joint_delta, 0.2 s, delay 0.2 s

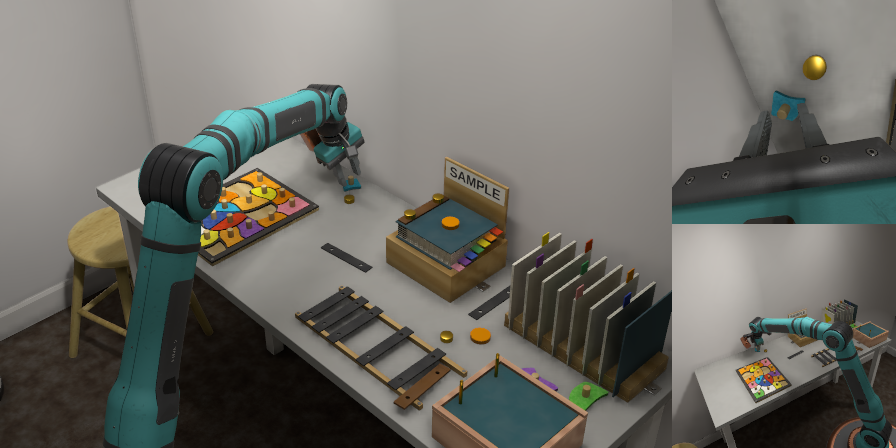R joints -20 24 83 -8 59 -62, 895 272 34, 28 -2 -96, -96 8 -28, 35. Base. Camera -379 -1063 1212, 55 60 -58, 72 -70 -4

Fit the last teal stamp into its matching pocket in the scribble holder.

R500501505500494501500
